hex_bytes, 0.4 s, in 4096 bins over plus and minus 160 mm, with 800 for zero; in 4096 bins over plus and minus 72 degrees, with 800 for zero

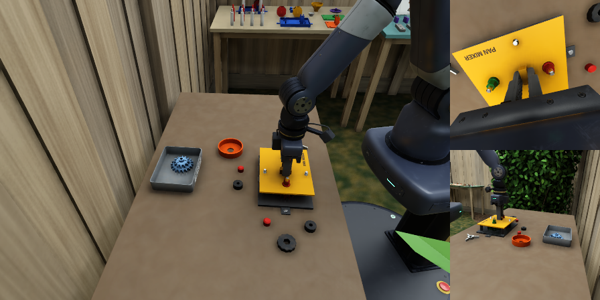R 157 557 584, 0 100 0, -9 0 -100, 13. Base. Camera 617, -1 64 77, 100 2 0

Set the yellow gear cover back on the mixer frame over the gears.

8027FB800800800800C09800800800
